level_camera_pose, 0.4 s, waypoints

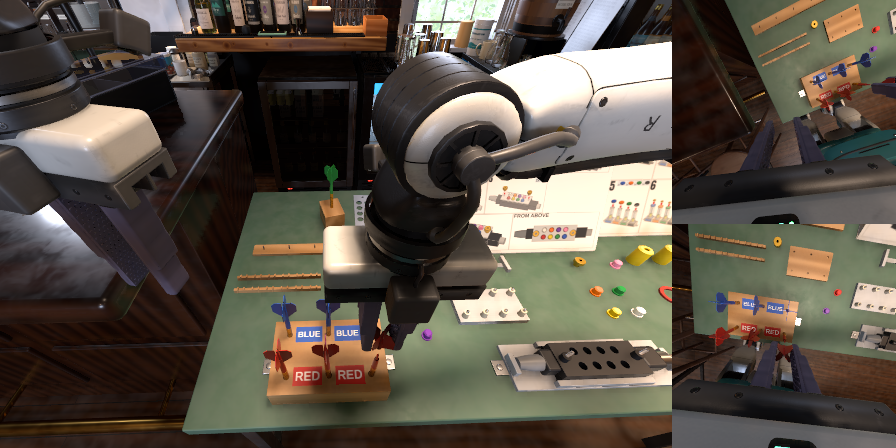R 54 323 143, 0 100 0, 100 0 3, 24. L -187 232 168, 0 100 0, 97 0 -23, 35. Base. Camera 1350, 0 69 72, 100 0 0
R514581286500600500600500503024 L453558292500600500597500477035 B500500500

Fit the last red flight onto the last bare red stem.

R514587286499600500600501503000
